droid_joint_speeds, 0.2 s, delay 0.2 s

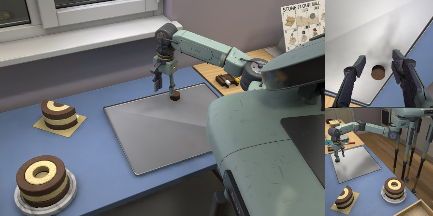R joints 23 103 -86 75 -78 97 -80, 803 160 96, 0 0 -100, 73 68 0, 55. Torso joints 567. Base. Camera -283 361 872, 77 -14 -62, -16 -99 2

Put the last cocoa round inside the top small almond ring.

[0.02, -0.09, -0.07, -0.25, -0.08, -0.06, -0.28, 0.54, 0.000, 0.000, 0.000, 0.00]
